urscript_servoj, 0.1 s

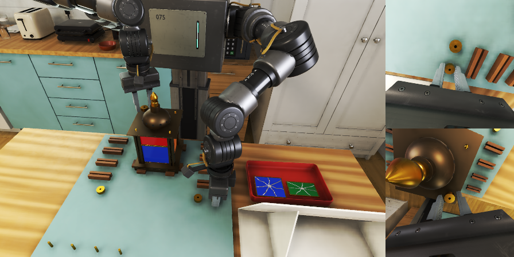R joints 115 8 -102 118 -70 18 165, 412 -52 193, 0 0 -100, 58 -81 0, 32. L joints 98 18 -126 76 -59 15 65, 607 221 31, 0 0 -100, -100 -9 0, 23. Torso joints 779. Base. Camera 1005 224 610, -77 -14 -63, -19 98 1
servoj([2.0093, 0.1429, -1.7880, 2.0645, -1.2299, 0.3085, 2.8753]) # right
rq_move(180) # right
servoj([1.7180, 0.3131, -2.1963, 1.3319, -1.0328, 0.2696, 1.1400]) # left
rq_move(201) # left
set_torso([0.779])
set_base([0.000, 0.000, 0.0000])

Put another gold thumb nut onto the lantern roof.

servoj([2.0117, 0.1425, -1.7922, 2.0641, -1.2251, 0.3090, 2.7573]) # right
rq_move(255) # left
set_base([0.000, 0.000, 0.0005])
